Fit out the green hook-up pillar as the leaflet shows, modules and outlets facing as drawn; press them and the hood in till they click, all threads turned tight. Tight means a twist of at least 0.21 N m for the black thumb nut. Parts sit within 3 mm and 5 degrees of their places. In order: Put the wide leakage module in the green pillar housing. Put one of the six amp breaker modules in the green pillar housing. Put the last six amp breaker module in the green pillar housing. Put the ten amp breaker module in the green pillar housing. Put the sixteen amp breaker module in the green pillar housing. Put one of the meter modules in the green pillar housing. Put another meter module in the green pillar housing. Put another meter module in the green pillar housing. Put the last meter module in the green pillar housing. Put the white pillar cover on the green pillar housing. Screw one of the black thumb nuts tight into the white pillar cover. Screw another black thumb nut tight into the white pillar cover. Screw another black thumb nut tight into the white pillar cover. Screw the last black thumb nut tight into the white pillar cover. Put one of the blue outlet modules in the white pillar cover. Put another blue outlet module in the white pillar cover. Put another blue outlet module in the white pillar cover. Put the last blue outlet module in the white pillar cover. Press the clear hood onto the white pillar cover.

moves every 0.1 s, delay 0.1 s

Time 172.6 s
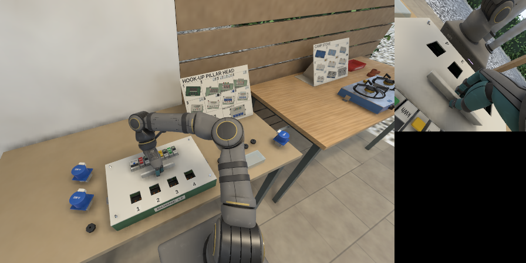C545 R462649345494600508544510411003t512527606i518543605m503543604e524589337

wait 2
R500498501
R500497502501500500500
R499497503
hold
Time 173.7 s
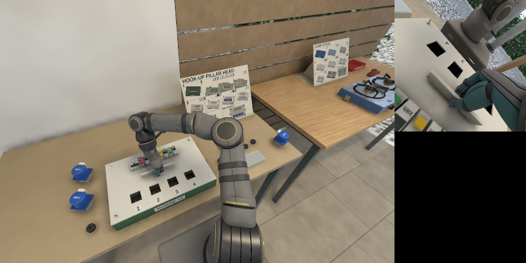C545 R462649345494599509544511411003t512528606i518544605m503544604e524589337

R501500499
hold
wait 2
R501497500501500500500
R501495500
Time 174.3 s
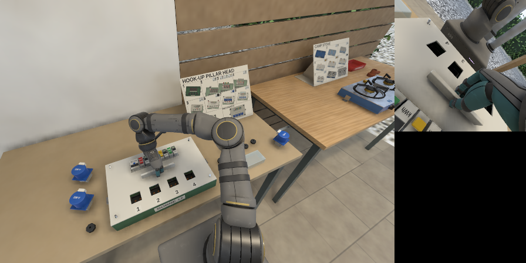C545 R462649345494599509544511411003t512528606i518543605m503544604e524589337

hold
R501497500
R501499500
R500501500
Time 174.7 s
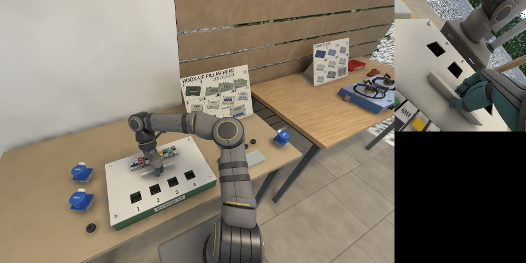C545 R463649345494599510544511411003t512528606i518543605m503544604e524588336

R500501500
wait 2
R500498501501500500500
R499497502
R499497503
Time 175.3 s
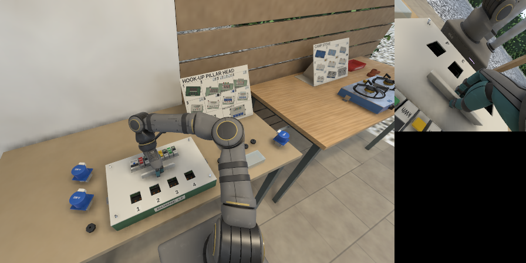C545 R462649345494599510544511411003t512528606i518543605m503544604e524588337

hold
R500498501
R501498500
R501499499
R501499498
hold
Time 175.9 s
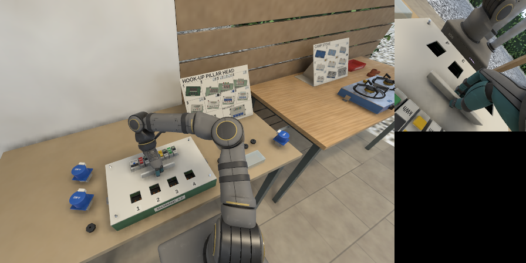C545 R462649345494599510544512411003t513528606i518544605m503544604e524588336

R501500499
hold
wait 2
R500498502501500500500
R500497503
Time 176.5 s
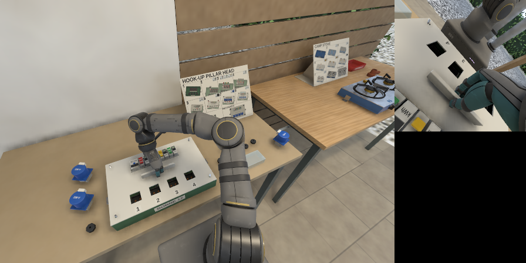C545 R462649345494599510544512411003t512528606i518543605m503544604e524588336

hold
R500498502
R500498501
R501498500
R501498499
R501499498
hold
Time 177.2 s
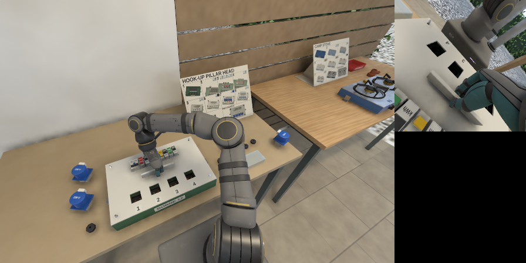C545 R462649346494599511544513411003t512528606i518544605m503544604e524588336

R501500499
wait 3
Rt500510497i499494497m500496498
Rt500503499i500498499m500499499
Rt500499500i500501500m500501500
R500498500t500499500i500502500m500502500
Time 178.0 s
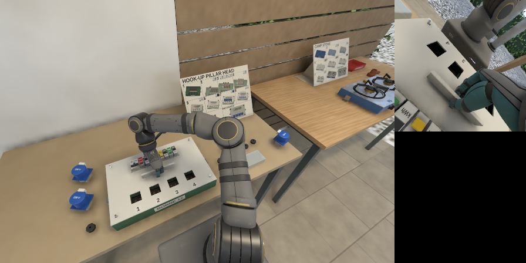C545 R463649345494599511544513411005t512526606i518544605m503544604e524588336

R500495500t500499500i500502500m500502500
R500492500t500498500i500502500m500503500
R501484500t500495499i500506500m500506500
R501477500t500494499i500510501m500510501
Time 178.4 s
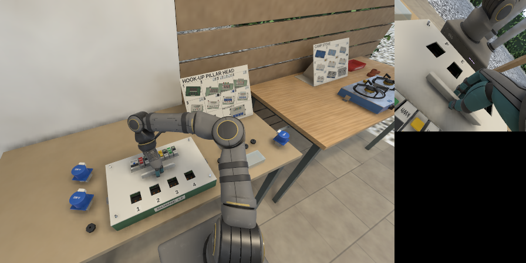C545 R462648345494599511544513411009t512525606i517546605m503547604e524587336

R501479500t500497499
Rm501506501
hold
Rt500501500i500501500
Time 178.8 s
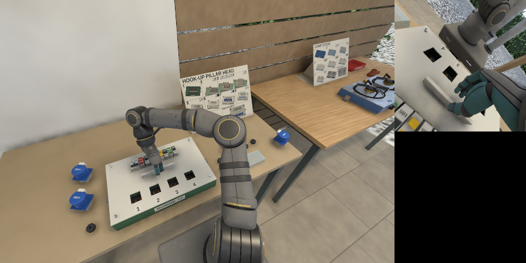C545 R463642345494599511544513411022t512521605i517555605m503556605e524585335

hold
hold
R500502502497500498500t500507500i500494500m500495500
R499504503494500497500
R498506503491500495500t500507500i500494500m500495500
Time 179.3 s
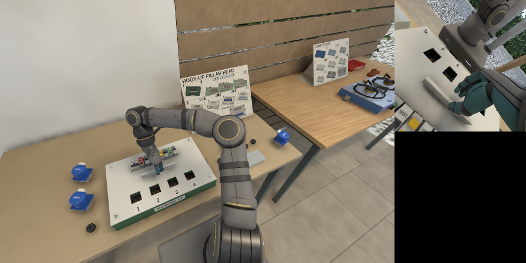C545 R463642345495599510544511411017t512524605i518554606m504555605e524585335

R498506503490500495500t500506500i500494500m500495500
R499509502t500506500i500494500m500495500
R500512502t500506500i500494500m500495500
R500515501t500506500i500494500m500495500
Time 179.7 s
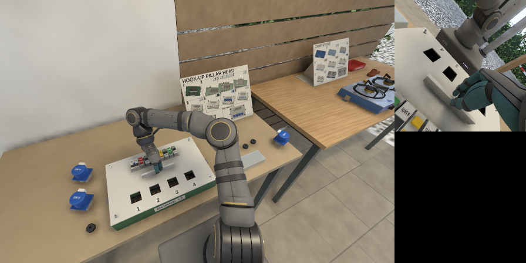C545 R462644346500600501544501410004t512531605i518547606m504548605e520589337

R500517500t500502499i500498499m500495500
R500516500t501509497i500494498m500499499
Rt502516494i499490496m500497498
Rt503524491i499487495m500495497
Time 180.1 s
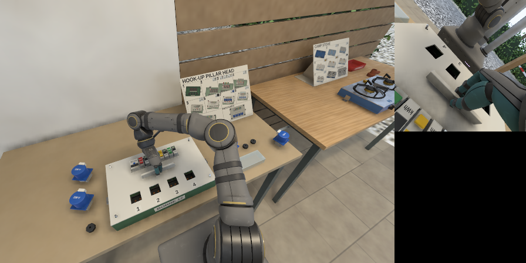C545 R462648346500600500544500410004t512529606i518545606m503546606e519591338

Rt503526490i499486494m500495497
Rt503525490i499487494
hold
Ri501486494
hold
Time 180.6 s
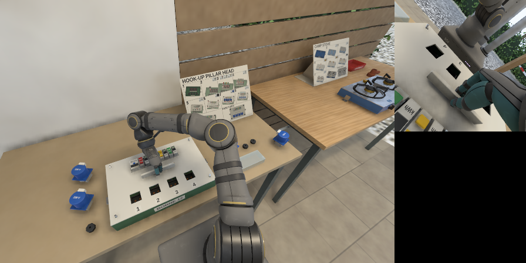C545 R462649346500600500544500410002t512530605i519545606m503546605e519591338

hold
R500501502
R499499503501499500500
R499499504
Ri495484493
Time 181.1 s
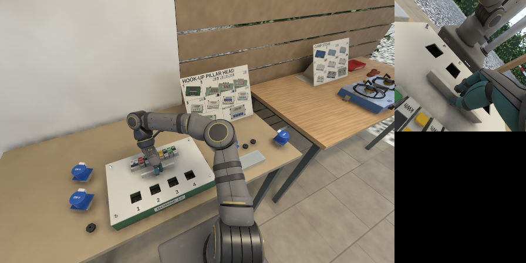C545 R462648346500600501544501410002t513531605i521545606m503546605e519591338

hold
R500500501
R501500499
R501500498
R501501498
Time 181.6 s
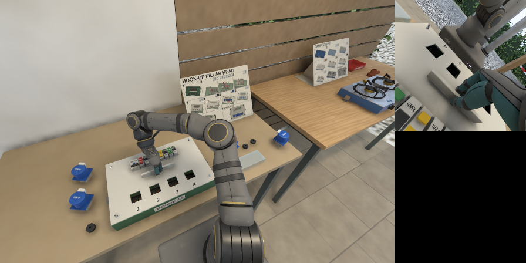C545 R462648346500600501544501410003t512532605i518546607m503547605e518591337

hold
hold
R500501500
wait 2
Rt502517494i499487495m501495498
R500500500t501506498i500495498m500498499
Rt500499500i500501500m500501500
R500499500t500499500
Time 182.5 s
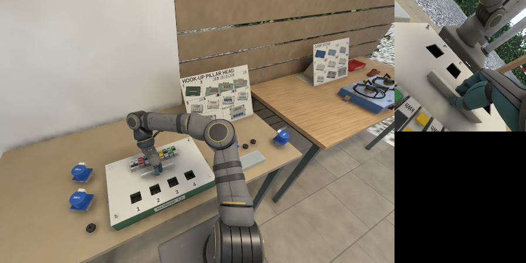C545 R462648346500600501545501410003t512531605i518547607m503547605e519591337

R500496500t500499500i499502500m500502500e502502501
R500492500t500498500i499502500m500503500
R501484500t500495499i500507499m500506500
R501477500t500491499i500510499m500510500
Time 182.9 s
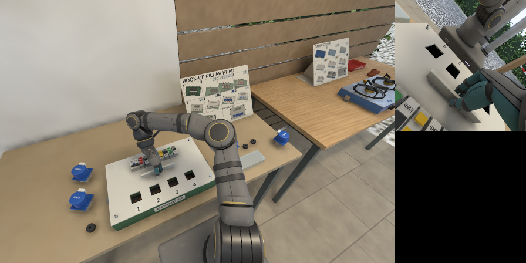C545 R462648346500600501545501411008t512529606i517549607m503549605e519591338

R501480500t500493499i500507499m500507500
Rt500496500m500503500
hold
hold
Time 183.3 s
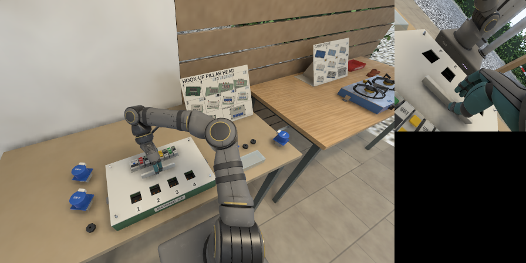C545 R462642346500600501545501410023t512522605i517557606m503558605e519589337

hold
R501509500499501500500t500505500i500497500m500497500
R502518500t500508500i500494500m500495500
R502523501
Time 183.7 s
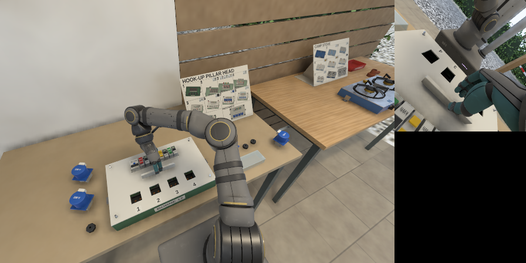C545 R462644346500600501544501410018t512525605i517555606m503555605e519590337

R501520500t500507500i500494500m500495500
R500514500t500506500i500494500m500495500
Rt500501500i500494500m500495500
R501503500t500501499i500494500m500495500
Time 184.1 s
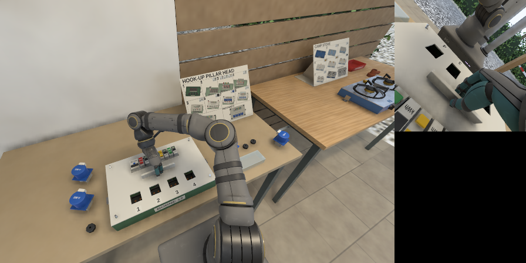C545 R462649346500600500544500410007t512530605i517549606m503550605e519592338

Ri500498500m500495500
Rt500503499i500498499m500499500
Rt501511497i500493497m501498499
Rt502518494i499489495m501496497
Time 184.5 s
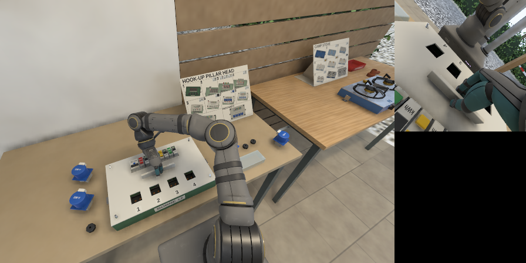C545 R462649346500600500544500410005t512529605i517547606m503547606e519592338

Rt503522491i499486494m501494496
Rt503521492i499486494
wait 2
R500498501
R500497501501500500500
hold
R500498501
R500499501
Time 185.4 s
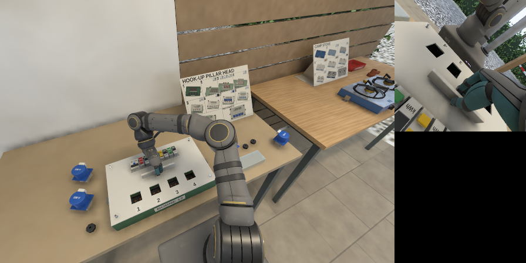C545 R462649346500600501544501410003t512531605i517546606m504547605e519592338

R500501501
hold
R501501500
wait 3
R500500501501500500500
R499499503
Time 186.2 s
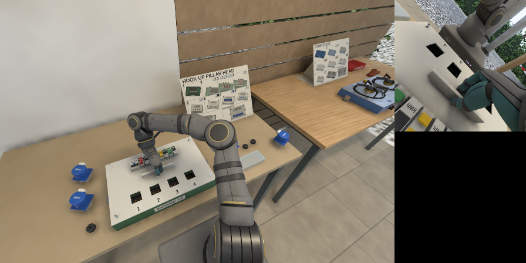C545 R462650346500600501544501410003t512531605i517546606m504547605e519592338

hold
R499499503
hold
R500499501
R501499500
R501500499
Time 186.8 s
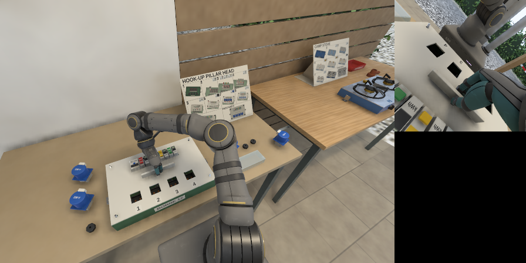C545 R462649347500600502544502410003t513532604i517547606m504548605e519592338

hold
R501501499
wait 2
R500500501
R500499502501500500500
hold
R500499503
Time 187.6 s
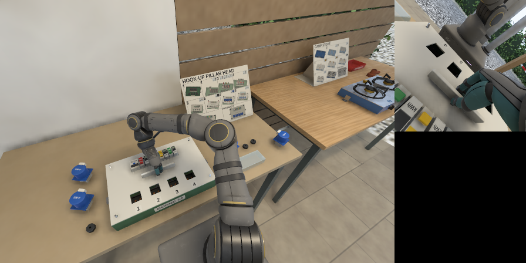C545 R462649346500600502544502410003t513532605i517547606m504547605e519592338

R500500502
R500500501
R501500500t503518492i499484493m500493497
R501500499
R501501499
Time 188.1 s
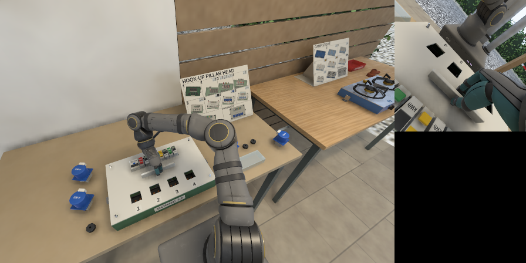C545 R462649347500600503544503410003t512532605i515547606m504547605e519591338

hold
R500501500
R500501500
hold
hold
R500499500
R500497500501500500500
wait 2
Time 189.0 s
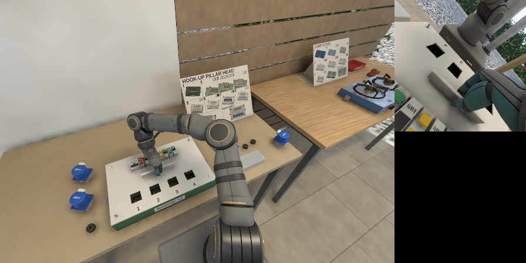C545 R462649346500600503544503410003t512531605i514546605m504546605e519591337

R501499500
R501501500
hold
Rt503520492i502484493m500495498
hold
